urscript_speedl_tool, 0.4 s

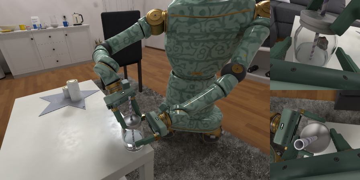R -35 351 443, 37 87 -32, -65 1 -76, 72. L -32 421 447, -94 13 -31, -31 0 95, 110. Camera 944, -3 46 89, 100 6 0

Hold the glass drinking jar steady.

speedl(in_tool([-0.002, 0.001, -0.001, 0.00, 0.01, 0.00]), a=5) # right
rq_move(114) # right
speedl(in_tool([0.002, 0.000, 0.012, 0.00, 0.00, 0.00]), a=5) # left
rq_move(0) # left
